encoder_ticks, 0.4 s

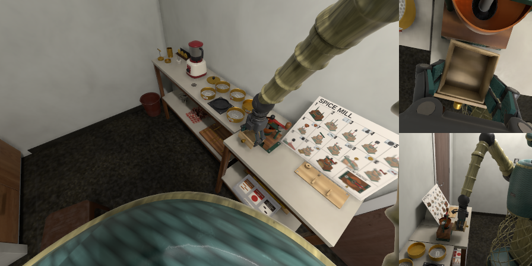R joints 133 -12 18 107 -19 -25 71, 685 8 107, 5 -3 -100, -56 -83 0, 87. Torso joints 737. Camera 120 34 731, 58 28 -77, 44 -90 0
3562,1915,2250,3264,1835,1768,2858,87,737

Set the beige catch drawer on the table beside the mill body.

3495,1896,2227,3242,1820,1815,2877,78,736
